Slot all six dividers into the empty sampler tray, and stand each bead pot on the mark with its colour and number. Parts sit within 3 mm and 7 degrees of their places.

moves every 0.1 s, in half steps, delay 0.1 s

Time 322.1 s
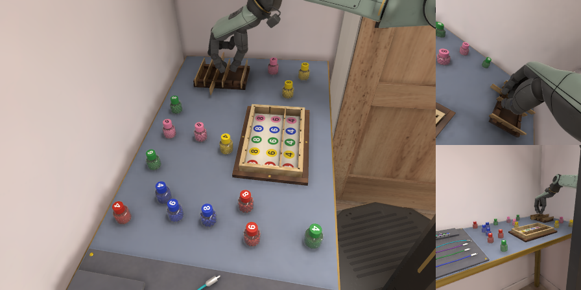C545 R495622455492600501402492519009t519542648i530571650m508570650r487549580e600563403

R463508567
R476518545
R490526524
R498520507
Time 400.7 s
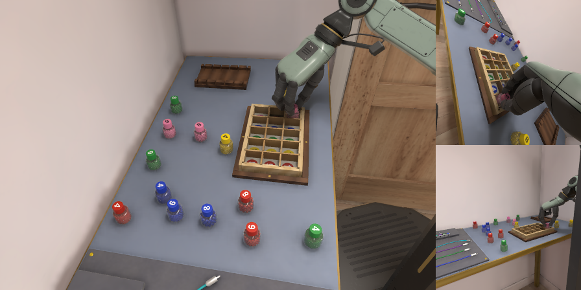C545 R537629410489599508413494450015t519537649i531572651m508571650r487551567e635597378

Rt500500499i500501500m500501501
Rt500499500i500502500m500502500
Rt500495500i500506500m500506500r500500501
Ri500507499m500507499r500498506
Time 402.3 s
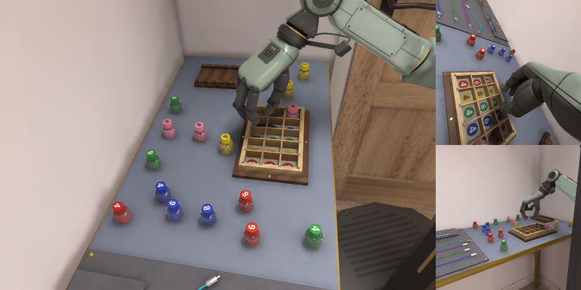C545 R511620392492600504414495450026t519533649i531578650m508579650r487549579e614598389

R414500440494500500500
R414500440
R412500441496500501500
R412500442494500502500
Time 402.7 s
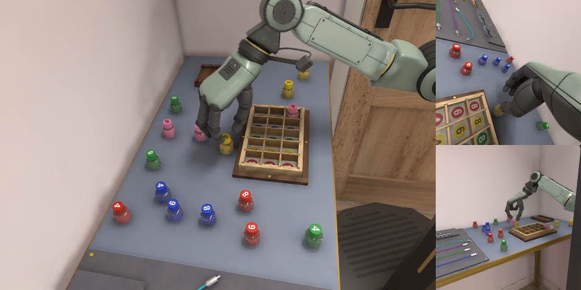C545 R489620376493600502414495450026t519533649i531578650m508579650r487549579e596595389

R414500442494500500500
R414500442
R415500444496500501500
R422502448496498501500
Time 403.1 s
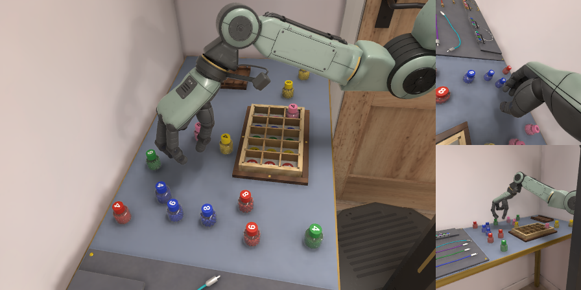C545 R472620365494600499414495450026t519533649i531578650m508579650r487549579e579588386

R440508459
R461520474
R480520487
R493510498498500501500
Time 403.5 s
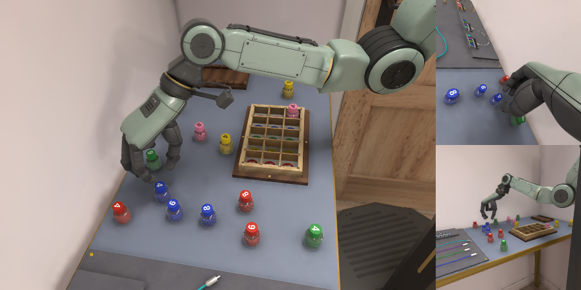C545 R460623356495600498414494449026t519533649i531578650m508579650r487549579e571584383

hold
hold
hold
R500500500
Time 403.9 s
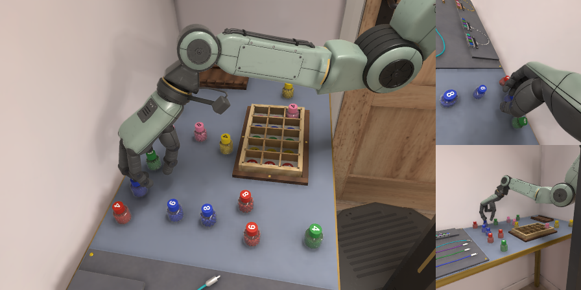C545 R460624356495600497414494449026t519533649i531578650m508579650r487549579e571584383

hold
hold
R483500507499520504500
R469500513498540509500
R465500515498548509500
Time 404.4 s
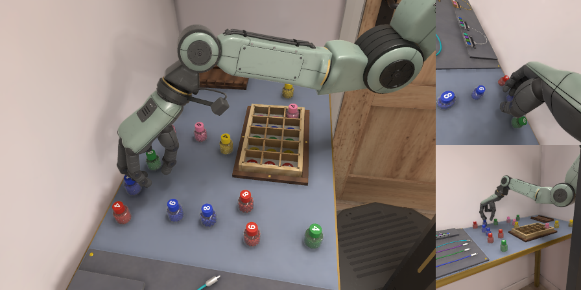C545 R457624357492600497409492459026t519533649i531578650m508579650r487549579e571584383

R467500514498550509500
R467498514499552511500
R467498514501550510500
R466498512500546508500
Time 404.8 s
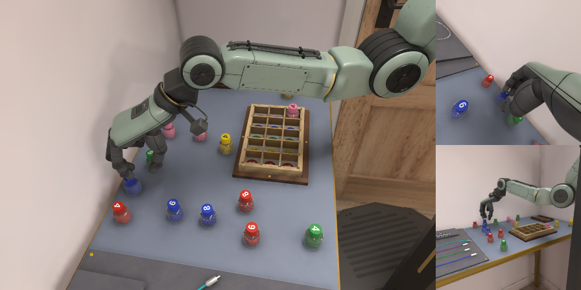C545 R448624361484599501401484500026t519533649i531578650m508579650r487549579e571584379

R468498512500542508500
R479500508502526506500
hold
hold
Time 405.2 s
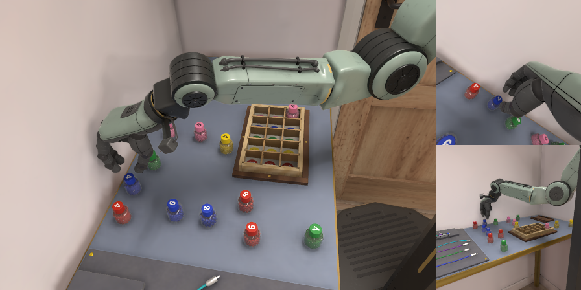C545 R443624363481598504404481520026t519533649i531578650m508579650r487549579e568582376

hold
hold
R500512492
R500524485
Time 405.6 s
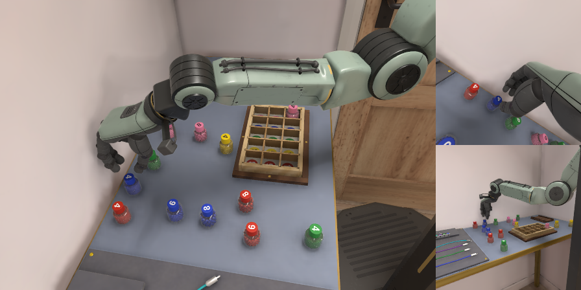C545 R443624363481598504404481520026t519533649i531578650m508579650r487549579e568582376

R500528487
R500526494
R499516498
hold
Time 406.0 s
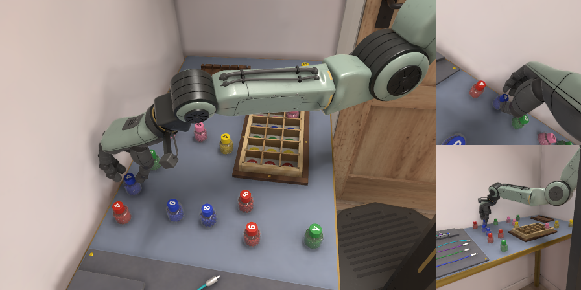C545 R443630361481598504404481520026t519533649i531578650m508579650r487549579e568582375

hold
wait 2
Rt500504500i500495500m500496500
Rt500506500i500493500m500495500
Rt500506500i500493500m500495500
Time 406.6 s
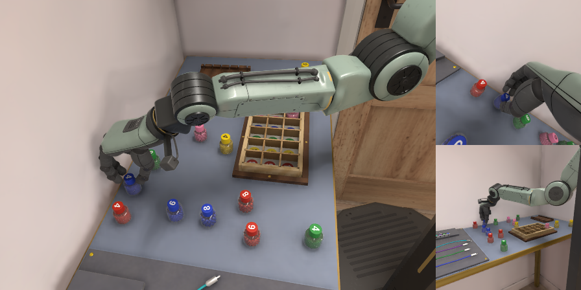C545 R443630361481598504404481520020t520536649i531575651m508576650r487549579e568582375

Rt500505500i499493500m500494500
Rt500500499i499498499m500495500
Rm500494500
Rt500504499i500495499m500499500
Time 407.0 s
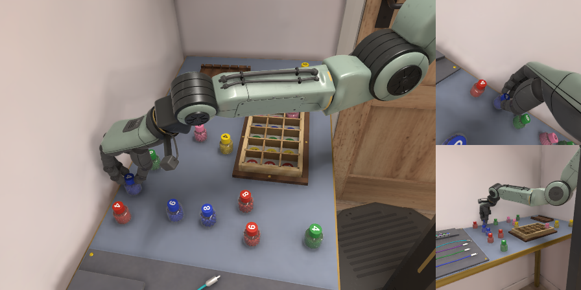C545 R443630361481598504404481520015t519536649i531572650m508570650r487549579e568582375

Rt501510498i500493499m500499499r500500499
Rt501513497i499492498m500498498r500500496
hold
Rr500500496
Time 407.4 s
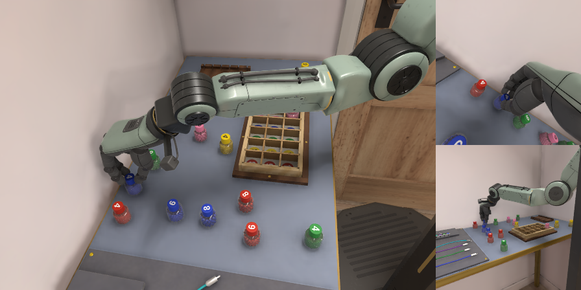C545 R443630361481598504404481520013t519538649i532570651m508570650r487549577e568582375

Rr500500497
R500488500m500497498r500500497
R500468500t503511497m500496498r500501497
R507446502r500501497
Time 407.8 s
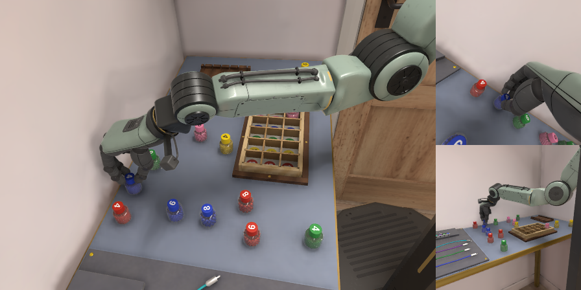C545 R443628361481598504404481520013t518538649i531570651m508570649r487549573e568582375

R516428506t503512497r500501497
R538434516500494500500i498492498r500501497
R565456529499486498500t502514497
R585478540499480498500i498491497m499496498r500501498
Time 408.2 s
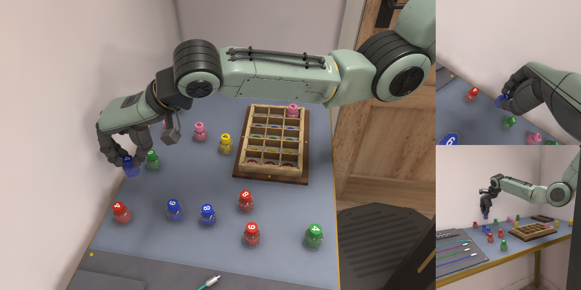C545 R452614364481598503403481515013t519538649i531571651m508570649r487550569e575586378

R592492542500478500500r500501499
R594500543500476500500
R593502541499474498500
R592504542499472498500
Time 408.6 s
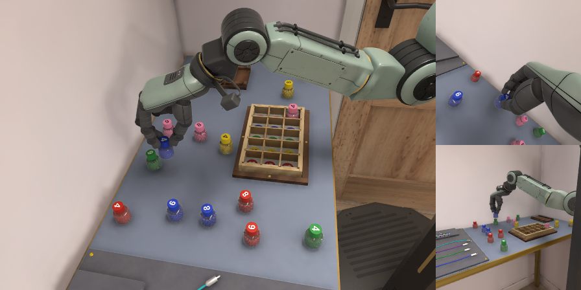C545 R472612373480598499402480497012t519539649i531571651m508570649r487551568e593594385

R592504544499472498500
R594502543501472498500
R593500541501472498500
R593502541499472498500
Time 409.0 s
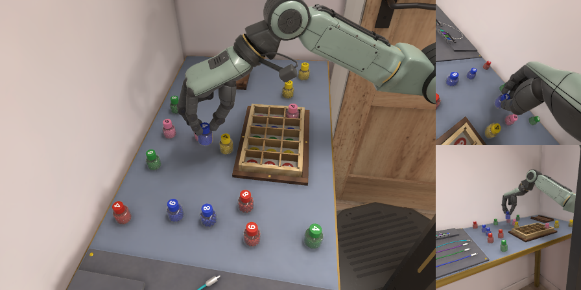C545 R490612381480598496405480478012t519539649i531571651m508570649r487551568e610597388

R592502544499472498500
R592502544499474498500
R593502541499476496500
R593502541501480496500
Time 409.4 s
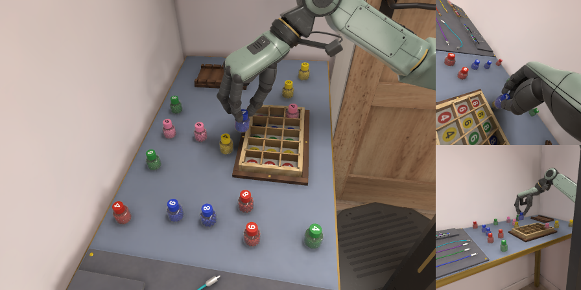C545 R511613390481598492411480459012t519539649i531571651m508570649r487551568e622598387

R592502542501484498500
R586510537499490498500
R574522532
R553532524
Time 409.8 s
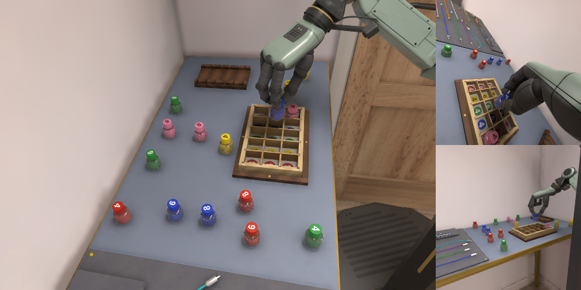C545 R530614398482598490416480451012t519539649i531571651m508570649r487551568e632597381

R529540512
R510534505
hold
hold
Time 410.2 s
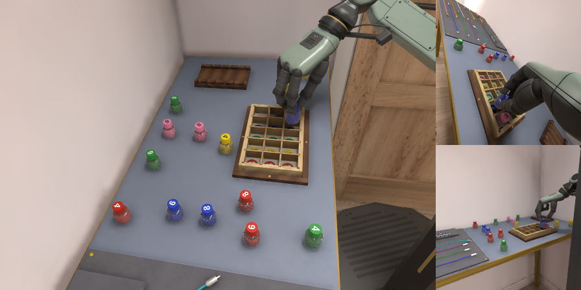C545 R536621401483598490415480450012t519539649i531571651m508570649r487551568e635597378

R502500499t503514496m500497499
hold
R500500500
hold
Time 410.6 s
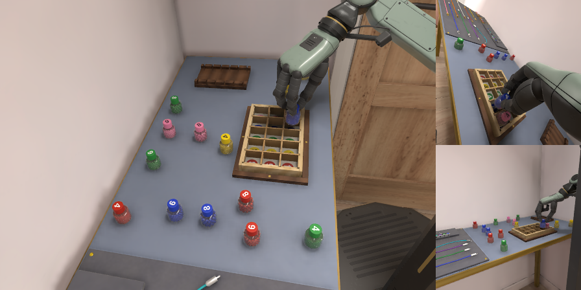C545 R536621401483598490415481450012t519539649i531571651m508570649r487551568e635597378

hold
hold
R498502501500500494500
R494506500501500489500
R494512502502500493500
